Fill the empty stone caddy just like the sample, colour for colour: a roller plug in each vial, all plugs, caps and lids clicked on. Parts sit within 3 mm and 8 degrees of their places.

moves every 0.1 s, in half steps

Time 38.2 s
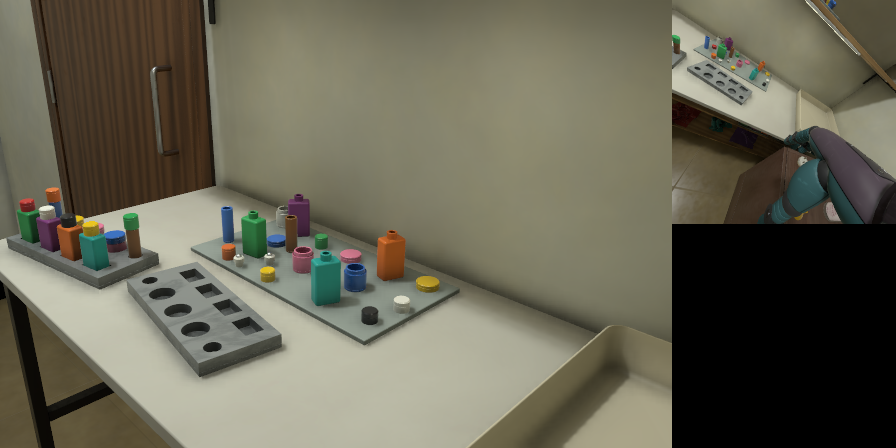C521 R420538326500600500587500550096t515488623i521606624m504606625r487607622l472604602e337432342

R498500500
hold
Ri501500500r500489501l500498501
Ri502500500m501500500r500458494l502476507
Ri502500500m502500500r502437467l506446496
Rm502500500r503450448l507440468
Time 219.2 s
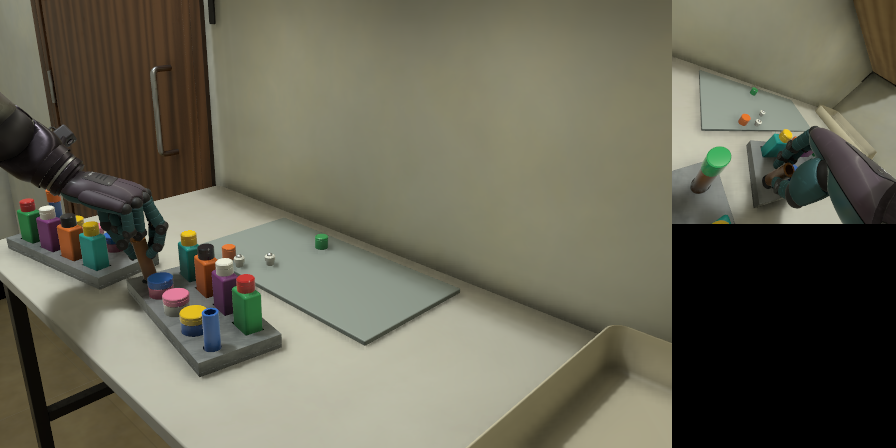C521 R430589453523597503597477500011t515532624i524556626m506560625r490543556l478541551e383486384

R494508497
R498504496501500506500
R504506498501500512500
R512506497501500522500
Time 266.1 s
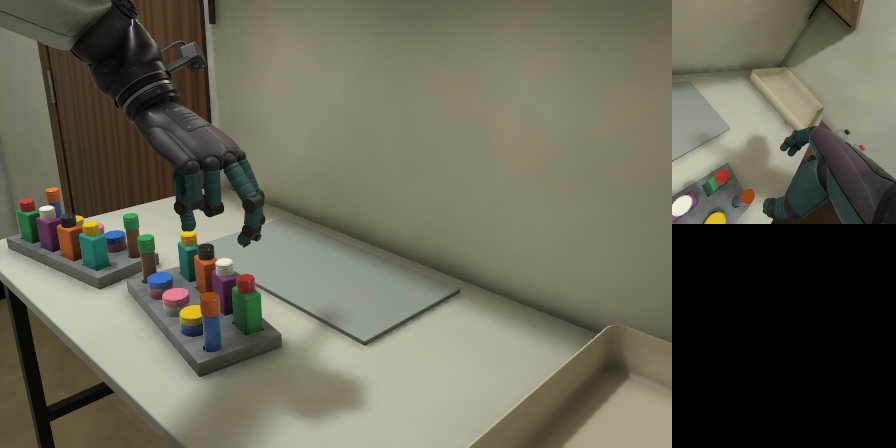C521 R468558405504600498587496450070t515505625i524589626m506590625r490540566l478539560e400478344

R501434496503500508500e520506463
R500462498
hold
R500494498
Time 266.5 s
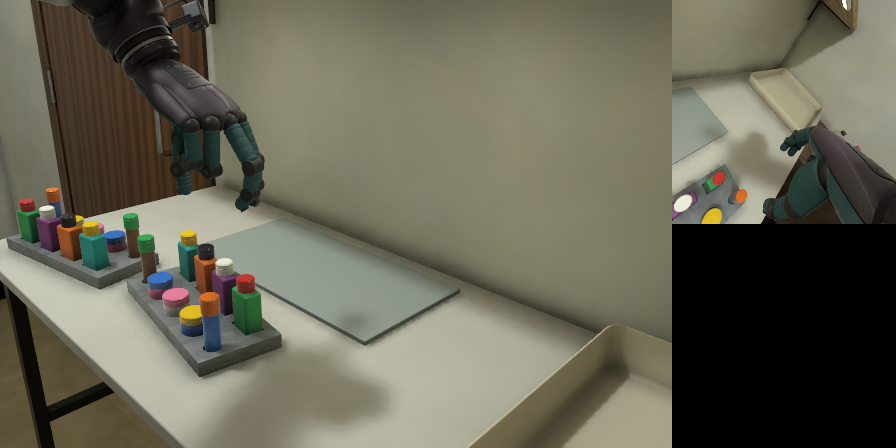C521 R468550405500600500587499450070t515504625i524589626m506590625r490540566l478539560e403479339

hold
hold
hold
hold
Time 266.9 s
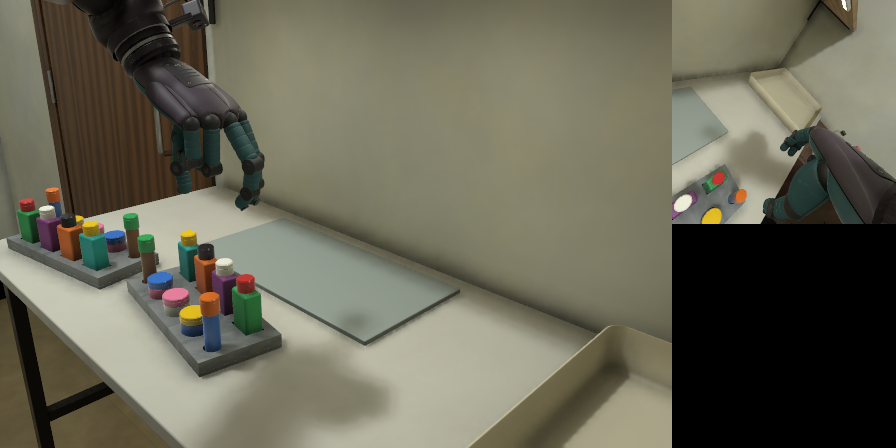C521 R468549404500600500587500450070t515504625i524589626m506590625r490540566l478539560e403479339

hold
hold
hold
hold
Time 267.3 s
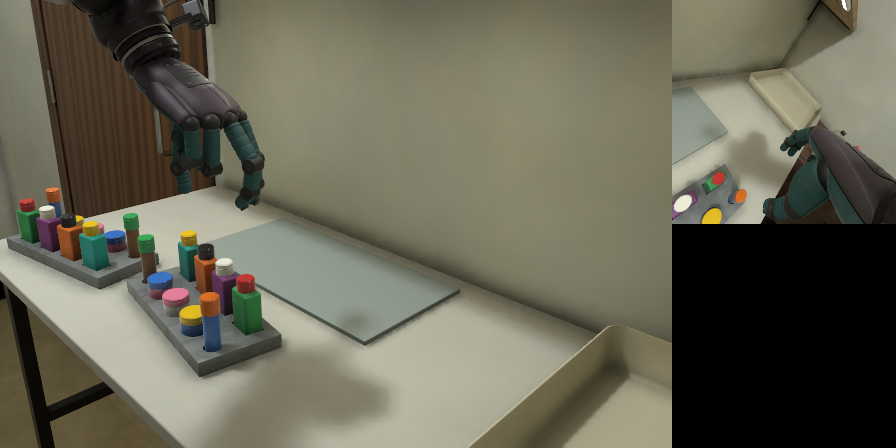C521 R468549404500600500587499450070t515504625i524589626m506590625r490540566l478539560e403479339

done
